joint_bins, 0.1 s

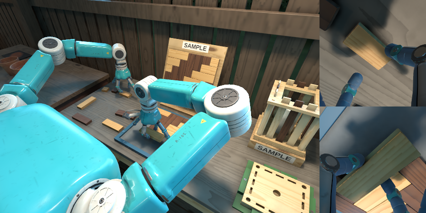R joints 111 46 -87 114 107 -77 85, 383 -81 53, 0 0 -100, 100 6 0, 32, tips 0 -22 123, 89 0 114, 0 23 123, -89 0 115. L joints 109 56 -102 77 -66 78 38, 568 266 50, 0 0 -100, 100 1 0, 43, tips 0 28 123, 96 0 109, 0 -28 123, -95 0 110. Torso joints 292. Base. Camera -3 -446 588, 62 50 -60, 61 -79 -4

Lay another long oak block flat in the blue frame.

128 128 128 128 128 128 128 35 128 128 128 128 128 128 128 128 128 128 128 128 128 129 128 128 128 127 129 88 128 128 128 128 128 128 128 128 128 128 128 128 128 128 128 128
